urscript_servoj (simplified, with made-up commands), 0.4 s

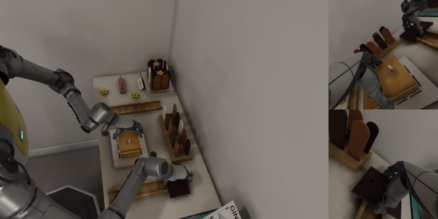R joints 21 28 -38 90 4 -66 57, 653 -252 37, 0 0 -100, 98 -20 0, 94, tips 9 -5 134, 25 105 136, 6 106 136, -11 106 131. L joints 30 28 -69 115 2 -83 69, 513 28 102, 1 2 -100, -98 21 0, 104, tips 8 15 130, 25 -117 132, 7 -118 133, -11 -118 128. Torso joints 928. Base. Camera 314 -623 1105, 34 56 -75, 90 -44 8
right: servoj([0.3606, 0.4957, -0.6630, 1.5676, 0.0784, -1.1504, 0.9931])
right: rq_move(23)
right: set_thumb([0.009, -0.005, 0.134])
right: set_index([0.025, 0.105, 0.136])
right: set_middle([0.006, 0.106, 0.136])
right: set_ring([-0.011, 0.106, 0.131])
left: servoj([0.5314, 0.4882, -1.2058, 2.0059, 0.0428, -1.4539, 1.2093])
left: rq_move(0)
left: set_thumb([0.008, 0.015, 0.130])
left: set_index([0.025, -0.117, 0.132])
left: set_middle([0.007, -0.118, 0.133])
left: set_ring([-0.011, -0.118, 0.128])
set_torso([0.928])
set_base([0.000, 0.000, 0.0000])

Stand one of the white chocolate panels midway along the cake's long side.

right: servoj([0.3804, 0.5135, -0.6592, 1.7304, 0.1018, -1.3176, 1.0025])
right: rq_move(64)
right: set_thumb([0.010, 0.034, 0.134])
right: set_index([0.024, 0.083, 0.137])
right: set_middle([0.006, 0.095, 0.135])
right: set_ring([-0.011, 0.099, 0.132])
left: servoj([0.5875, 0.5034, -1.1476, 2.0775, 0.1262, -1.5351, 1.1802])
left: set_middle([0.007, -0.118, 0.132])
set_base([0.000, 0.000, -0.0003])
